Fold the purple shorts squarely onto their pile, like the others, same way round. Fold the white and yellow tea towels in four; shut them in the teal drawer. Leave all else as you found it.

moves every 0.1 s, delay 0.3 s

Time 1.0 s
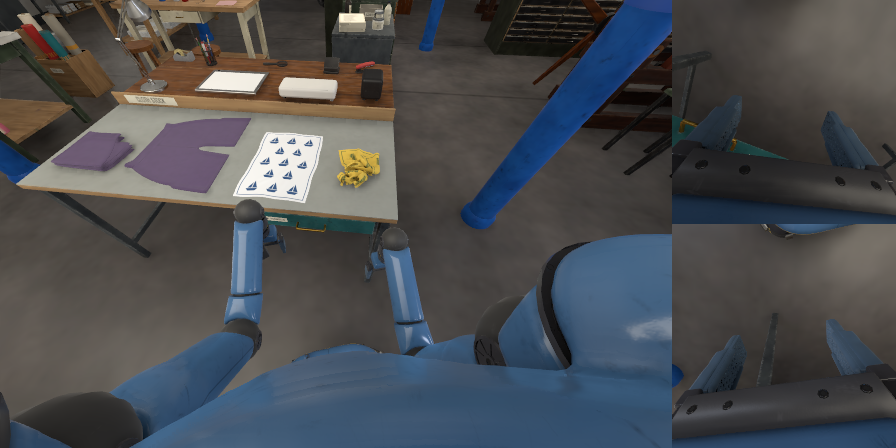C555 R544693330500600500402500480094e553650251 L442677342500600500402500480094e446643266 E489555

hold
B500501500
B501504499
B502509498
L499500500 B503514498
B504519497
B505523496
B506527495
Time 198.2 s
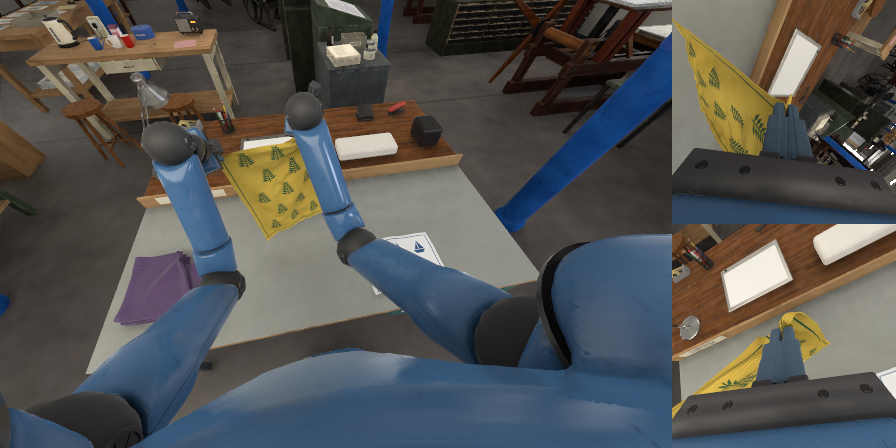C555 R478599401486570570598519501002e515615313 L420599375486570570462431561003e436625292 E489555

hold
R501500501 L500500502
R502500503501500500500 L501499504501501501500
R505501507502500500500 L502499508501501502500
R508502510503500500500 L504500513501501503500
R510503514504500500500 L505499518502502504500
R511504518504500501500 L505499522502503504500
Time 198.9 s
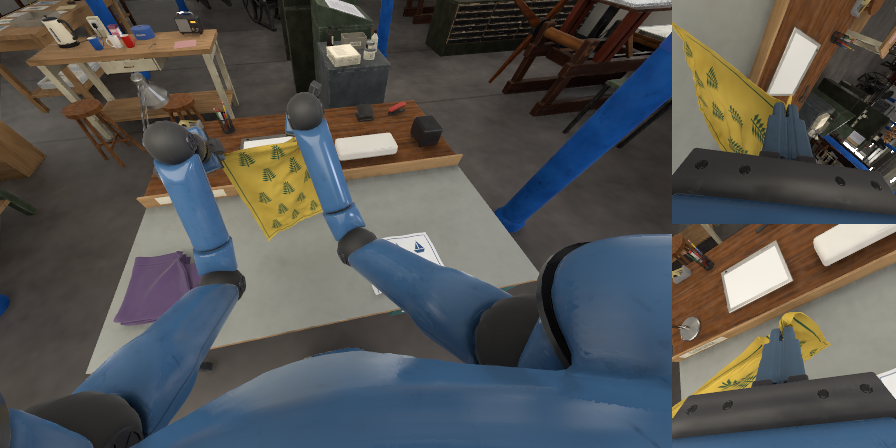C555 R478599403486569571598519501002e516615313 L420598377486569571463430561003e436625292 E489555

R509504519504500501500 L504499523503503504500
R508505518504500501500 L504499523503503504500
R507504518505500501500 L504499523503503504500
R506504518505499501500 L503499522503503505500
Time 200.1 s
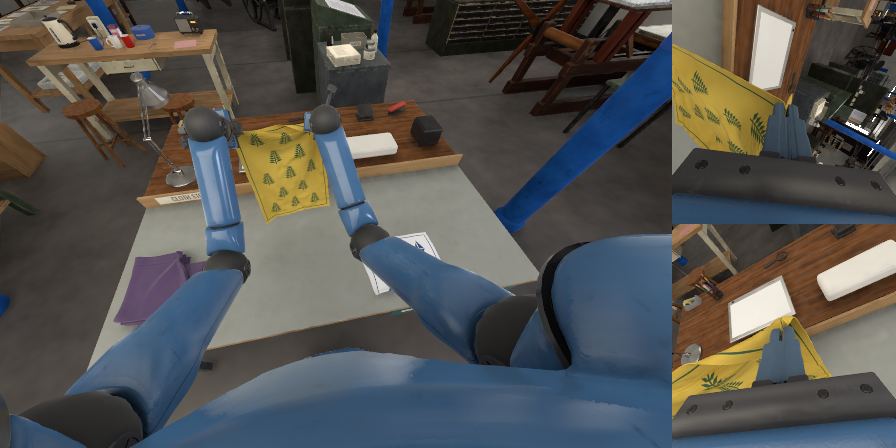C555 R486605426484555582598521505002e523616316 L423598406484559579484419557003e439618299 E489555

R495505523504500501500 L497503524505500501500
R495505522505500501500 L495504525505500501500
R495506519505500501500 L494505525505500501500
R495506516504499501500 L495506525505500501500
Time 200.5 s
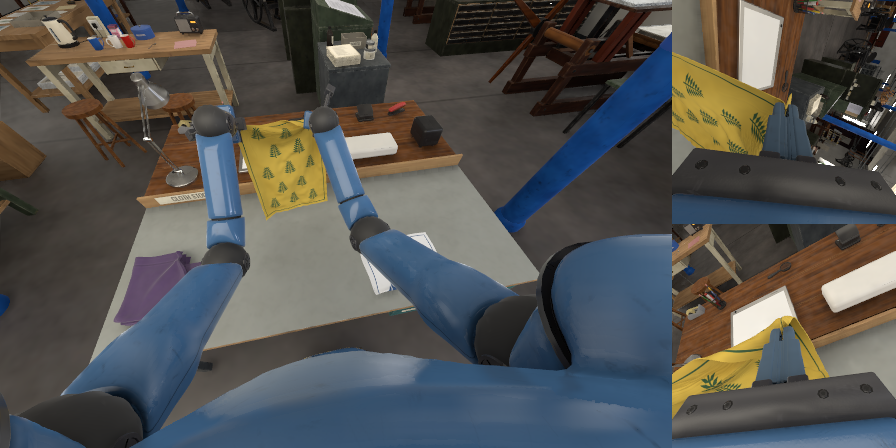C555 R485607436484550585597522506002e523612319 L423599416483554583490416553003e439614302 E489555

R496507512504500501500 L495508523505500501500
R498508508504500501500 L495509520505500501500
R499512501 L496510514505500501500
R501516495499500500500 L498511509504500500500
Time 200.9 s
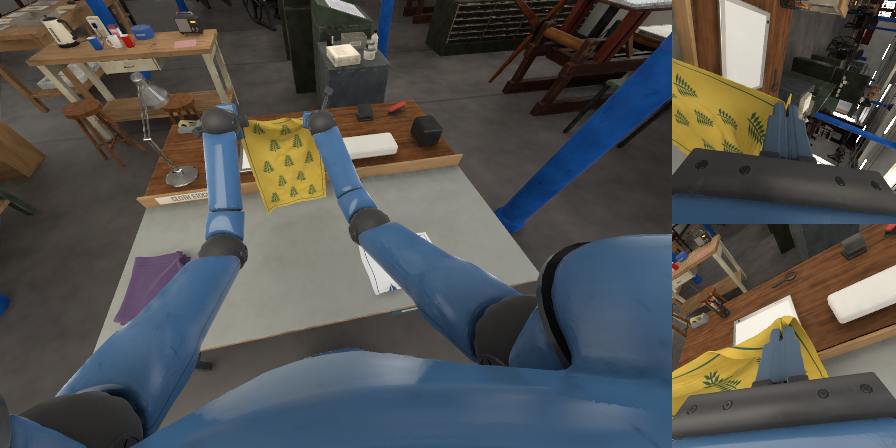C555 R482610445483544588597523508002e523608322 L420602428483547586491412546003e439610305 E489555

R502518490498500499500 L499514502502500500500
R502517488498500499500 L500517495500500500500
R503514486497500500500 L502519490499500500500
R503511485497500500500 L503518487498500499500
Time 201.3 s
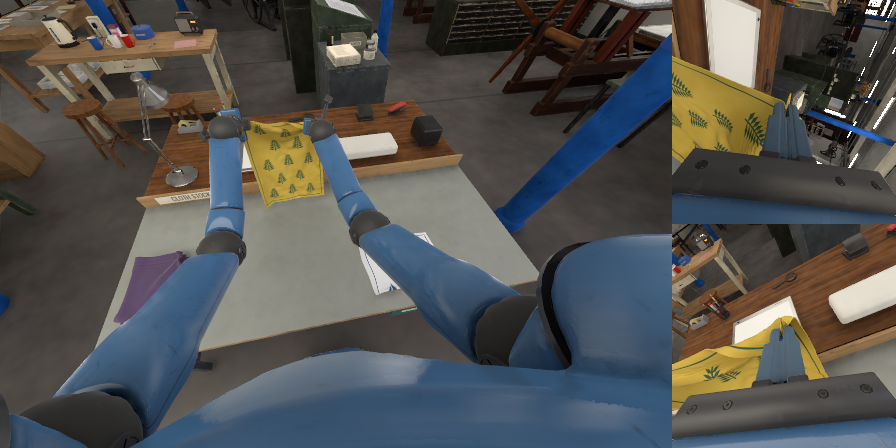C556 R482616445483542589597524508002e523609321 L419607434482542589492409541003e438608306 E489555

R503509483497500499500 L503516484496500499500
R503508481496499499500 L503512483496500499500
R504506480496499499500 L504509481496500499500
R505506479496500499500 L505509478496500500500
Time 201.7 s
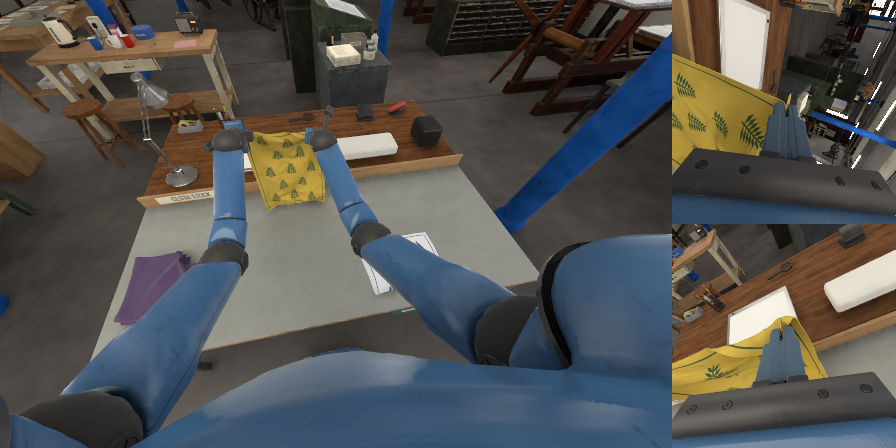C555 R483623439483546587597523507002e524615317 L420616429483544588491410543003e439614302 E489555

R504507479496500499500 L505508477496500500500
R504507480497500499500 L505508477496500499500
R504507481497500500500 L505508478496500499500
R504509481497500500500 L504509478496500499500
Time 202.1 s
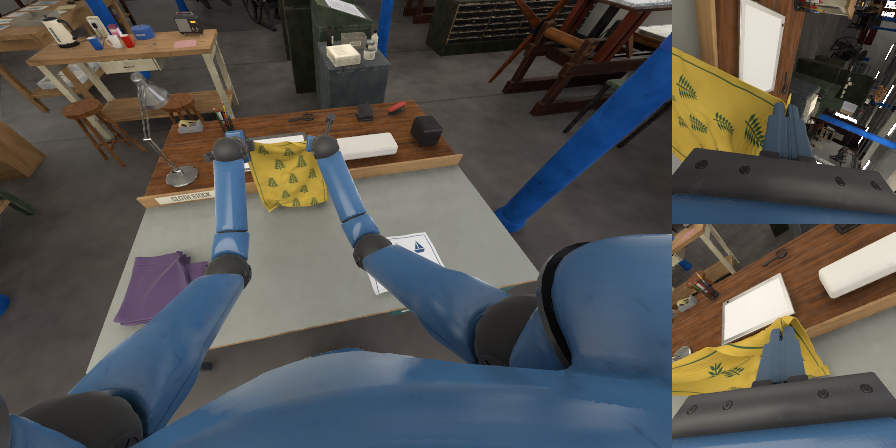C555 R485626430483552584597522506002e526621312 L421620420483550585491413549003e439620297 E489555

R504509482498500499500 L504509479
R503509482498500499500 L504510480498500500500
R503509482498500500500 L504511480497500500500
R503509483498500500500 L504510480497500499500
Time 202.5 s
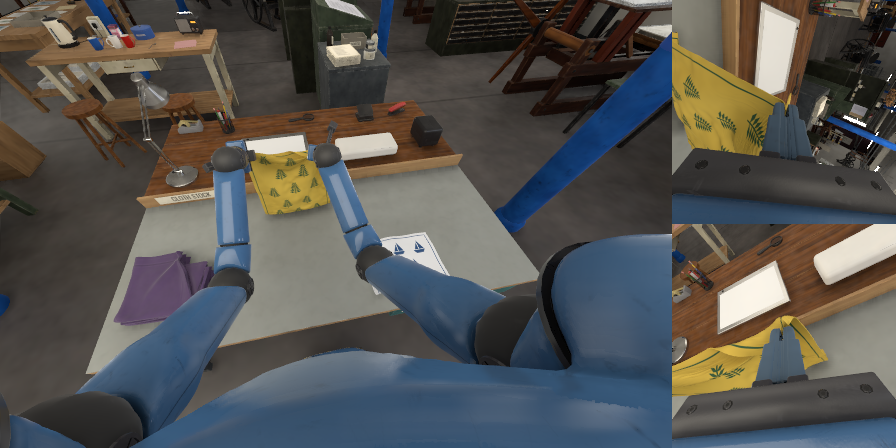C555 R487630421484556582598522505002e527626307 L423624410484555582489416553003e440626291 E489555

R503510483498500500500 L504511480
R503510483498500499500 L504511481498500500500
R504511482498500499500 L504512481497500500500
R504510482498500500500 L503512481
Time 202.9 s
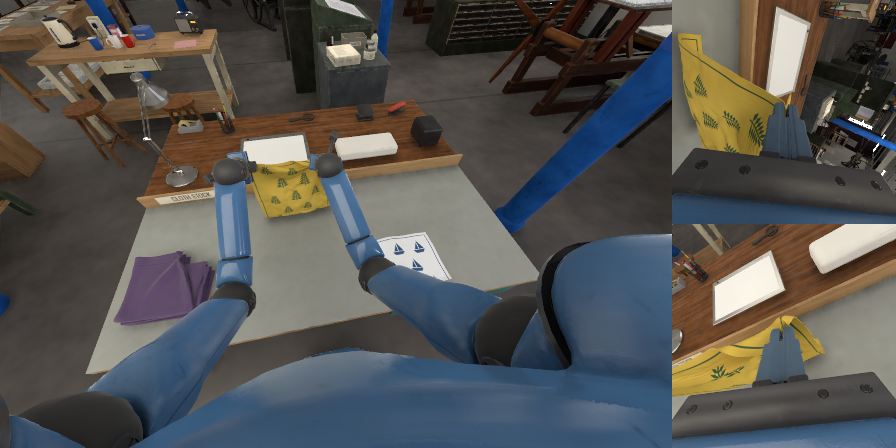C555 R488634414484558580598521504002e529631301 L425629401484558580489418556003e441631285 E489555

R504510483498500500500 L503512481498500499500
R503511483498500499500 L504512481497500499500
R503512483498500499500 L504513481
R503511484498500500500 L504513482498500500500
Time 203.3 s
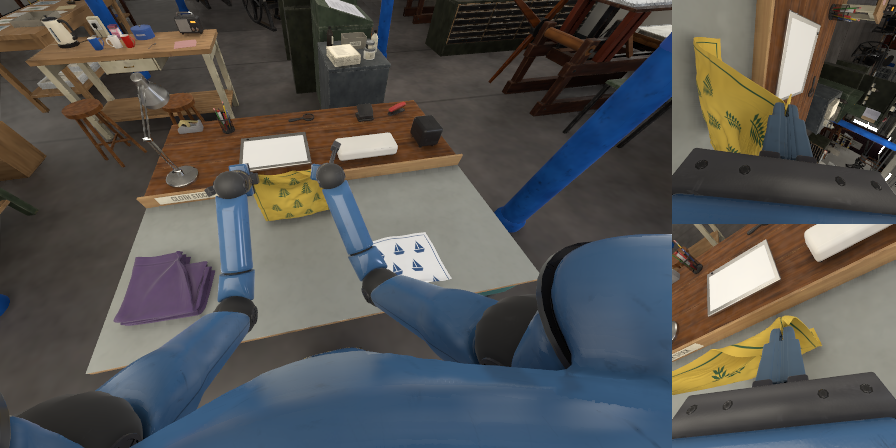C555 R490639406484561578598521503002e531636295 L427634393484560578489420559003e442636278 E489555

R503509486498500500500 L503511485498500500500
R502507489 L502508488
R502506493499500499500 L502506492499500500500
R501503496 L501504496
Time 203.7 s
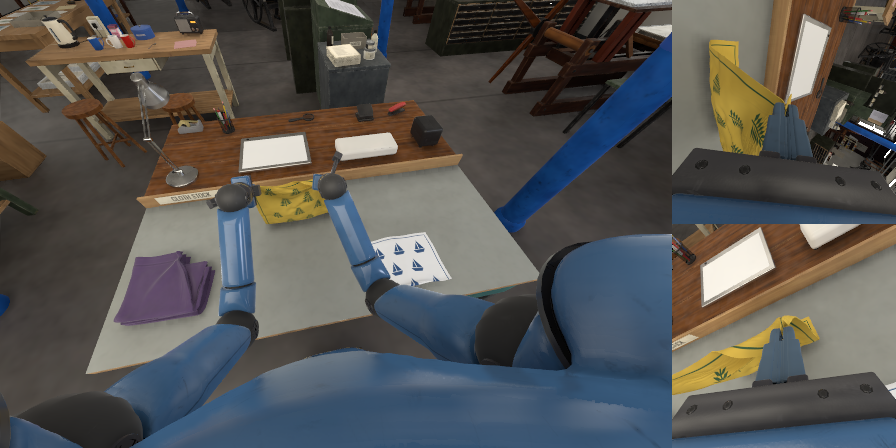C555 R491644399485563576598520503002e533639290 L428640385485563576488422562003e443640271 E489555

R500501499499500500500 L500502498499500499500
hold
R500500500 L500499500
hold
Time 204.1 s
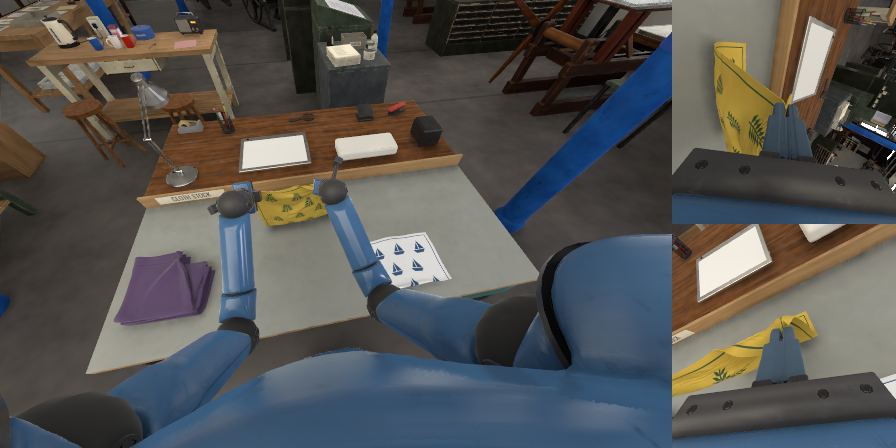C555 R492646396485564575598519502002e534641287 L429643382485564575488423563003e444642267 E489555

hold
hold
R500499499
L499500499
hold
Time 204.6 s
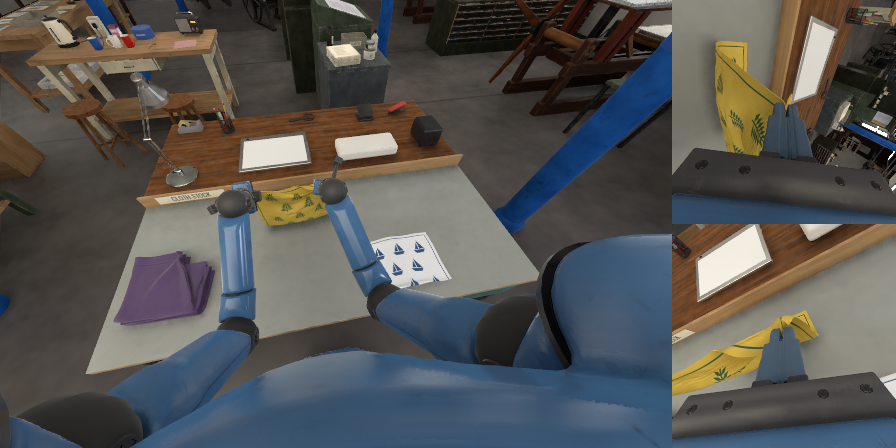C555 R492646396485565575598520502002e534640287 L429642382485564575487423563003e444642267 E489555

hold
hold
hold
hold
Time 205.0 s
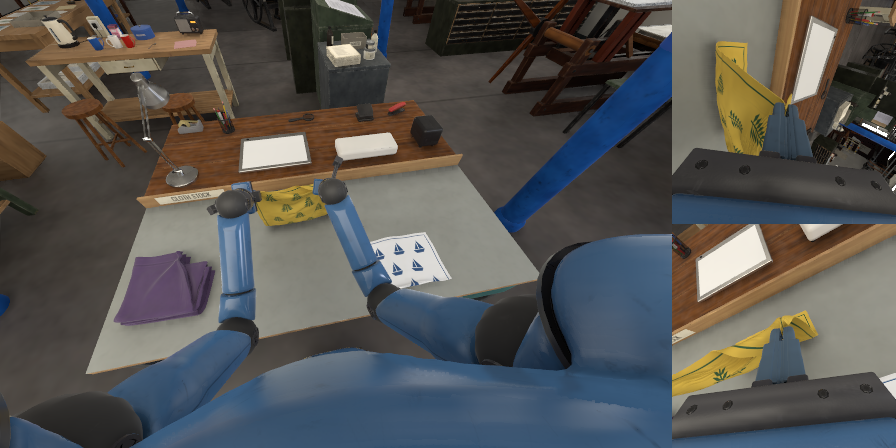C555 R492646396485565575598520502002e534640287 L429643382485564575487424563003e444642267 E489555

R500501498 L501501498
R500503495 L501503495
R501506492 L502505492
R502508489499500500500 L503508488499500500500
R504511484 L503513483
R504515481499500499500 L504516480498500500500
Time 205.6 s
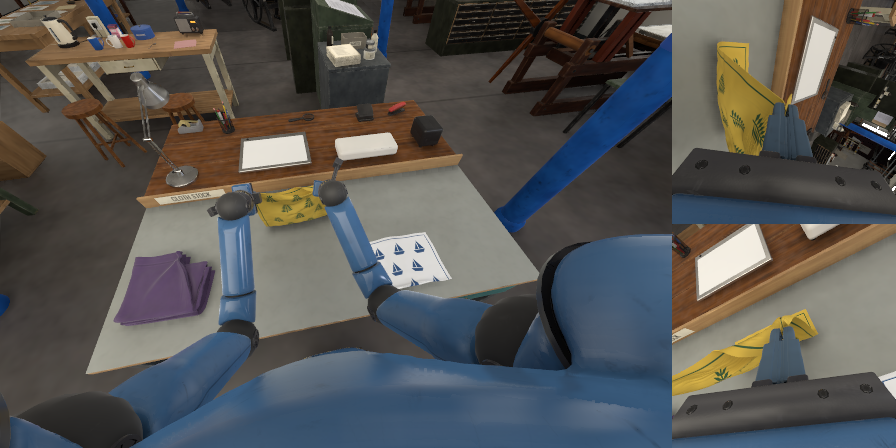C556 R492647395485565575598520502002e535641286 L429643381485564575487424563003e444642266 E489555

R504516480499499499500 L505517479
R504516480498499500500 L504517480498500500500
R504517481498500500500 L504517480
R503517481498500500500 L504517480498500500500
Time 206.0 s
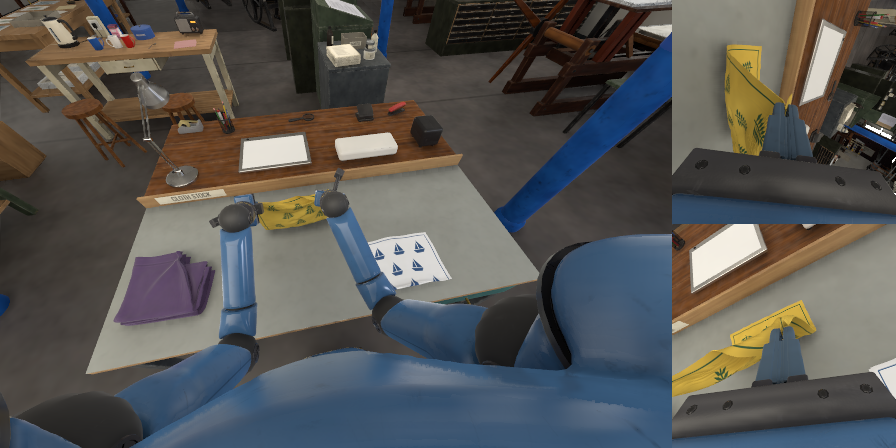C555 R493652388486566574598519502002e537644280 L430649374485566574487425565003e445645259 E489555

R503517481498500500500 L504518480
R504517481 L504518480498499499500
R504517481499500499500 L504518480
R504517482498500499500 L503518481498500500500
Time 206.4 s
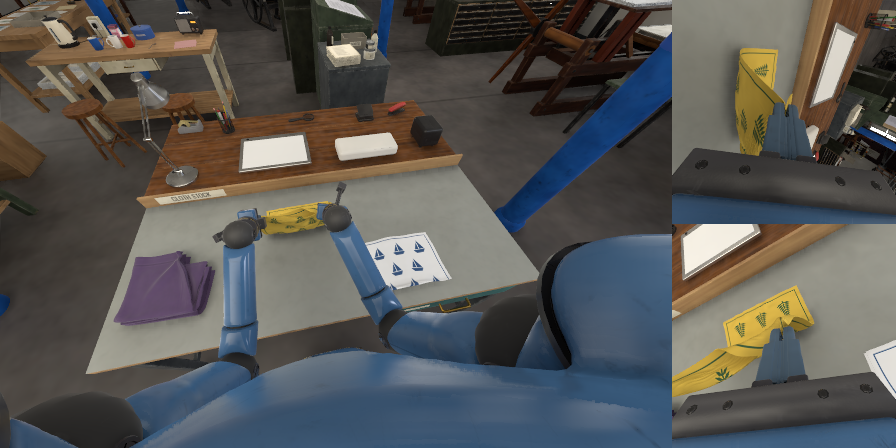C555 R495660380485568572598519502002e541646272 L432657365485568572487427567003e446648249 E489555

R504517482 L503518481
R504518482499500500500 L504518481499500500500
R503518482499500500500 L504519481
R503518482 L504519481499500500500
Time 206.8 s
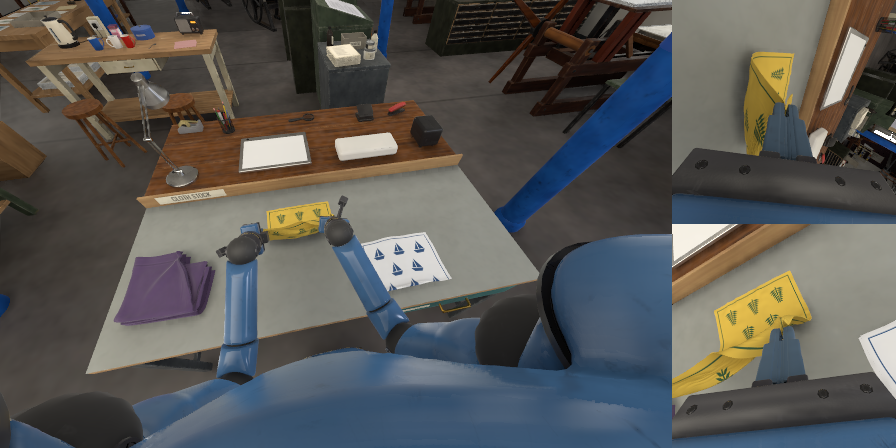C555 R496667372486570570598518501002e545648265 L434665356485570570486428569003e446649240 E489555

R504518482499500500500 L504519481
R504518482 L504518482499500500500
R503518483499500500500 L504519482
R503519483 L503520482
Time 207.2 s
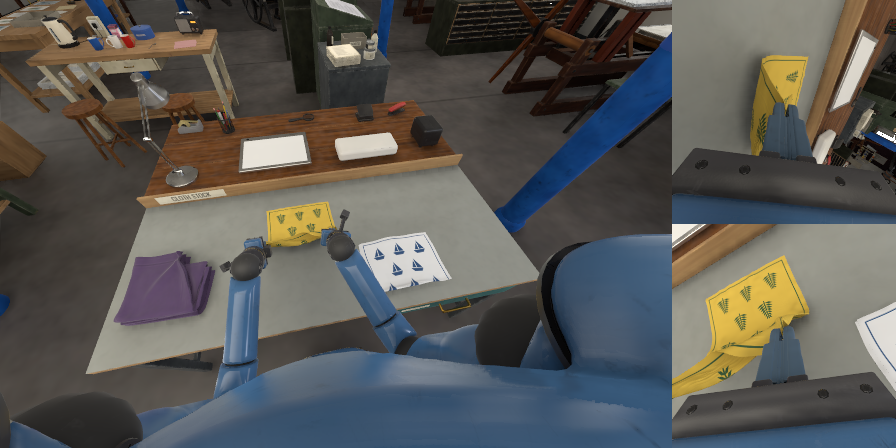C555 R498676363486571569598518501002e549649257 L436674347485571569486430570003e447650229 E489555

R504519483 L503520482499500499500
R504518483499499499500 L504519482
R504519483 L504519482
R503519483 L504520482
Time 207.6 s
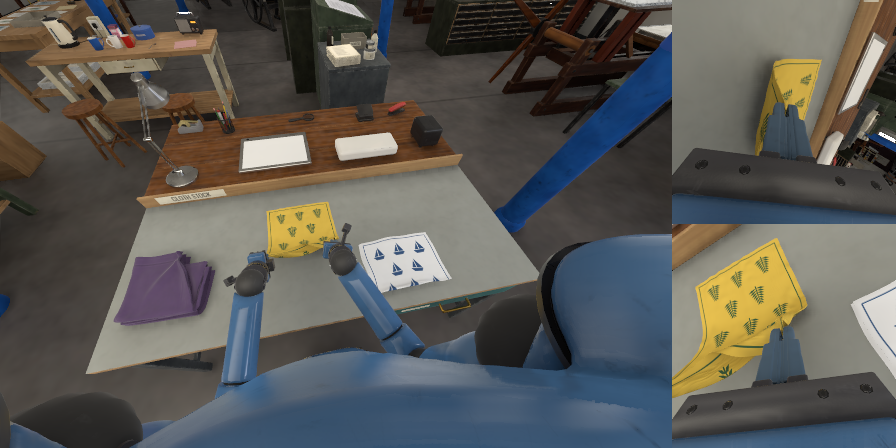C555 R500685355486571569598518501002e553650251 L437683339485572568486430570003e447649220 E489555

R503519484 L503520483499500500500
R503519484499500500500 L503520484
R503519485 L503520484499500500500
R504520485 L503521483
